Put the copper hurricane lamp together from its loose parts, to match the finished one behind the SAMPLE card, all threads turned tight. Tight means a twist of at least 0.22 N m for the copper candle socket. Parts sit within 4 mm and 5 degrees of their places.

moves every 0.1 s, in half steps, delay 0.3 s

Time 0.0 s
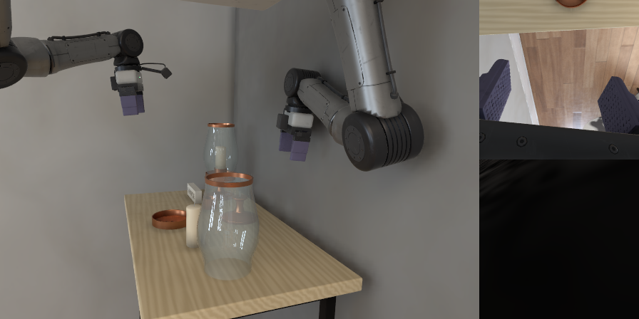C509 R536534469490599507514508401094e560513390 L429510488510599504511502401094e380480420

hold
R502506487502500499500
R507518468506500498500
R514534436510502497500
R520548409515502496500
R525556393516502494500
R525560387519502494500e503430346
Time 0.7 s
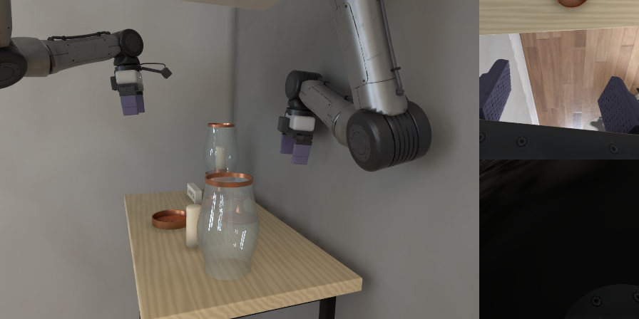C509 R537536465491599510515511402094e560512386 L429509489510599504511503401094e380480420

R525560387519504494500e497420354
R525560384519504494500e487412367
R524560386519502494500e478410385
R524560386519502494500e474412401
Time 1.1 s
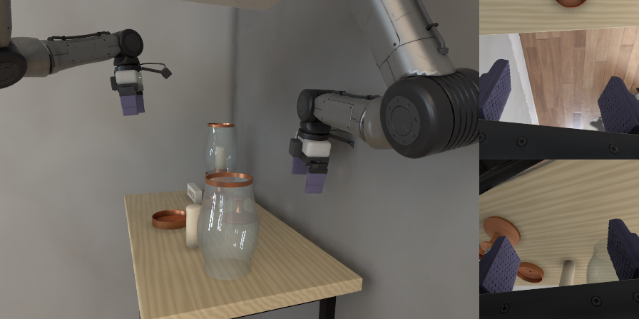C509 R542548443495597522513522403094e562502357 L429510488510599504511502401094e380480420

R523556394516502494500e474424423
R522550405516502494500e475438443
R517538428513502497500
R511526448509502498500
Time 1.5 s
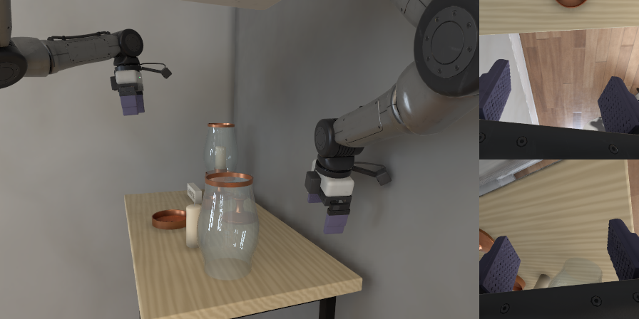C509 R548560419499594534512534407094e558484332 L429509488510599504511502401094e380480420

R506514474
R501506489502500499500
hold
hold
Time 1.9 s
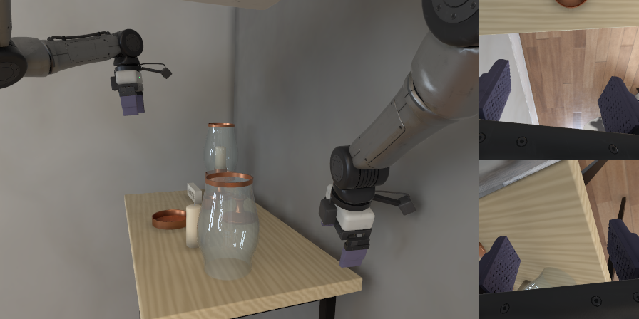C509 R551568405502591542512541410094e554474323 L429510488510599504511502401094e380480420

hold
B502500496
B506500485
B513500470
B519501455
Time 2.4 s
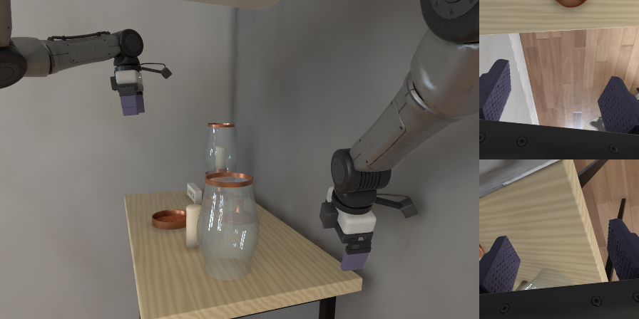C509 R551568405502591542512541410094e554474323 L429510488510599504511502401094e380480420

B524501443
B528502433
B531504427
B532506424
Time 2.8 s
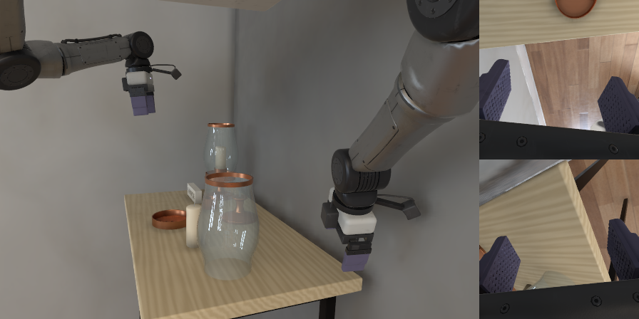C509 R552568404505591542506541409094e548474322 L436510496511599503503502400094e382480432

B532508425
B529509429
R500500500 B525509437
B520508448
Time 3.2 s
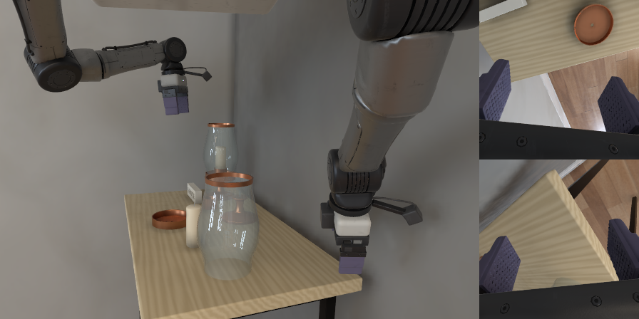C509 R552568401514591540487542410094e532474321 L458510515511599501483502401094e392480462

B515507461
B509505475
hold
hold
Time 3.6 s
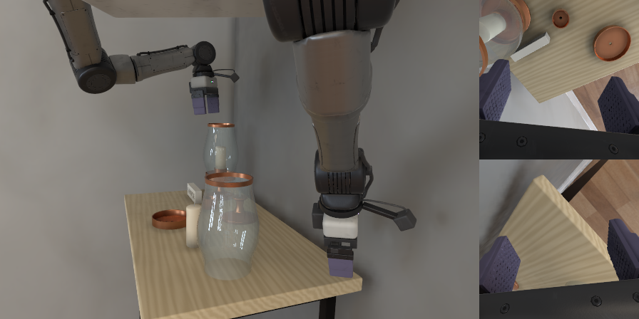C509 R550568397521591537471542414094e515474323 L478509527511599499465502406094e404480488

hold
hold
hold
hold
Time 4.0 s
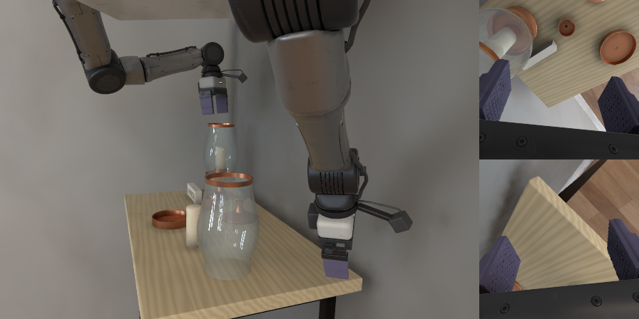C509 R549568396523591536467541415094e511474323 L483510529511599498461502408094e407480493

L499502497500502500460
L493516485504512500460
L485536467509526499460
L476560444513544499500
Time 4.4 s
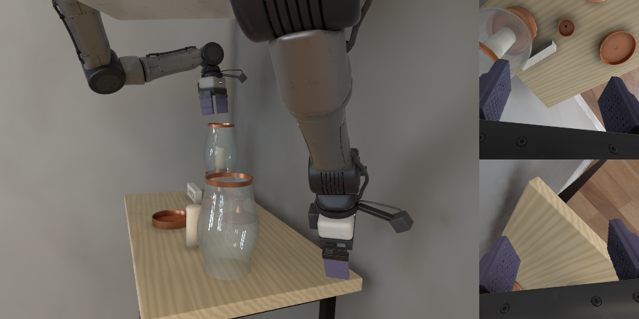C509 R549568396522591536467541415094e511474323 L482510529511599498461503408094e406480493

L467578428517558500460
L463588418519566501460
L461592415520570503460
L463592416522570504500e439514462
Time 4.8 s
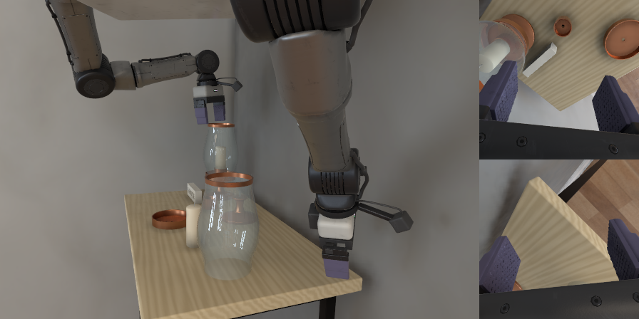C509 R549568396522591536467541415094e511474323 L479518521511599503441509420076e401483489

L464592414521568506500e445510464
L461592415522568508500e451510465
L462592413522568508500e460510464
L461590415522568510500
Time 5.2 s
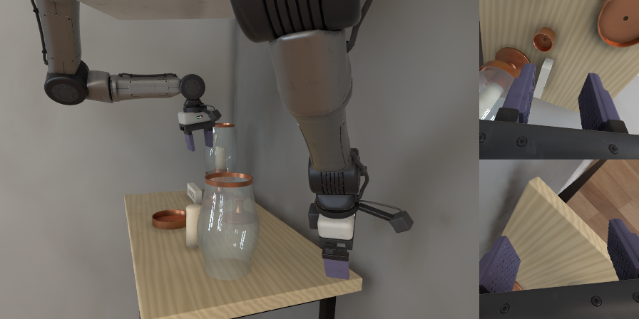C509 R549568396522591536467541415094e511474323 L472537503513598513410517460043e388488481

L463588416521566512500
L465582423521560512500
L471570434519552511500
L477550453514538509500e497510486
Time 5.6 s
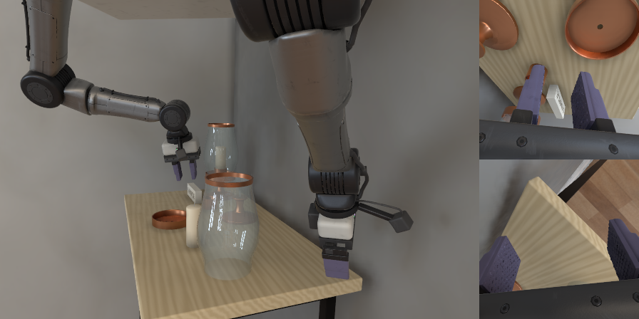C509 R549568396522591536467541415094e511474323 L464556485514597522401512510032e379490473

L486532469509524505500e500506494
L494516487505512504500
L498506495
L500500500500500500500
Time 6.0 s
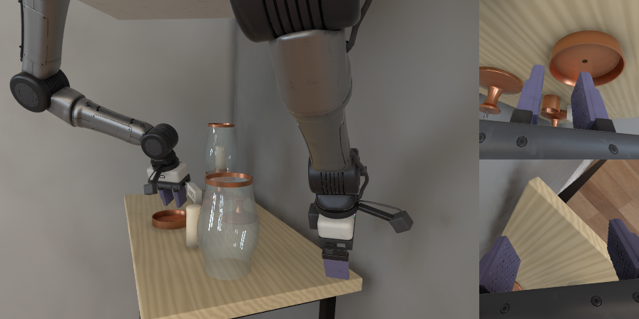C509 R549568396522591536467541415094e511474323 L459569473515595528410501543032e377493467

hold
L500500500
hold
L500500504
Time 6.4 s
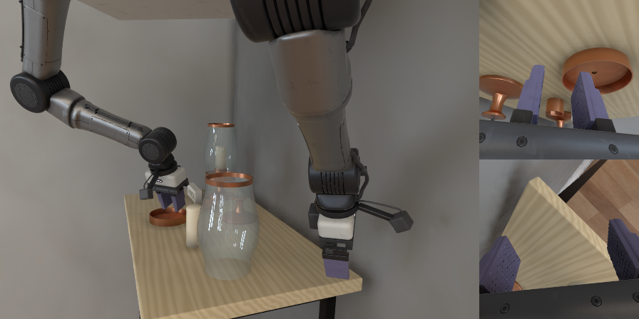C509 R549568396522591536467541415094e511474323 L458571472515594529411500546032e377494467

L495504519
L489506536
L486508542
L489506534
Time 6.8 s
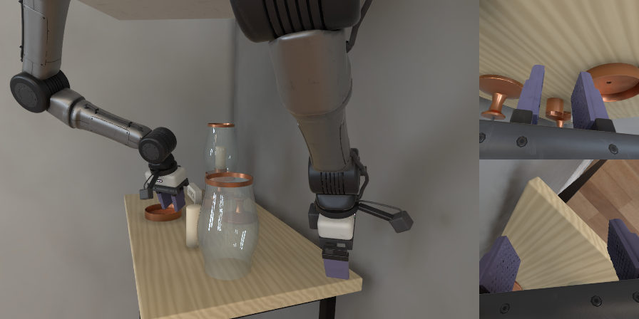C509 R549568396522591536467541415094e511474323 L458571472515594529411500546032e377494467

L495504519
L497500507
hold
L500500500
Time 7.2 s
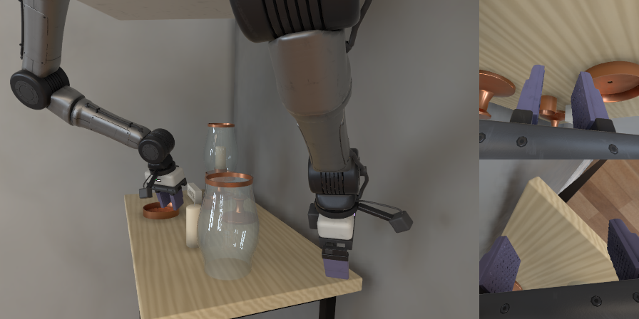C509 R549568396522591536467541415094e511474323 L456572480515594529411500546032e376492469

L499500502
L492500516
L482500532
L474500548e486476520
L470498553
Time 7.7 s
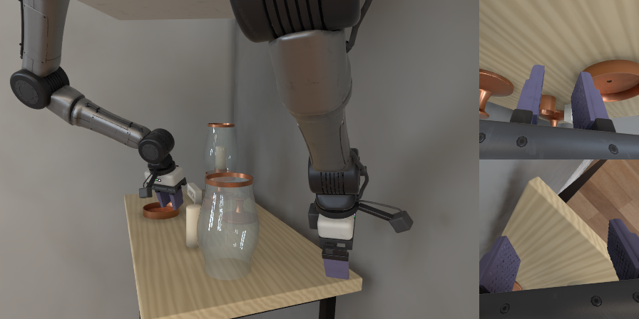C509 R549568396522591536467541415094e511474323 L456572480515594529411500546032e376491469

L472498545
L481500529
L493500514
hold
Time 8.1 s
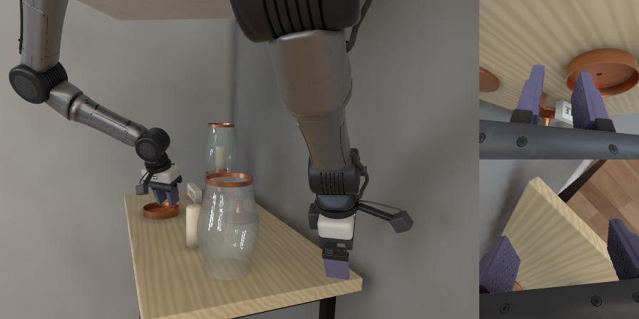C509 R549568396522591536467541415094e511474323 L451572489515594529411500546032e373487473

L499500502
hold
L501502503
L507510511
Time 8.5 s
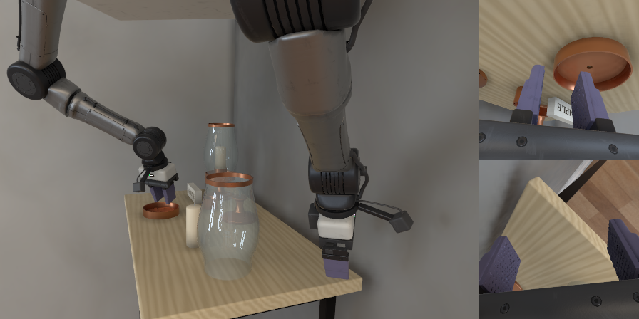C509 R549568396522591536467541415094e511474323 L448572493515594529411500546032e372485473

L514518525
L522528538
L526534544
L522538534
L512538519
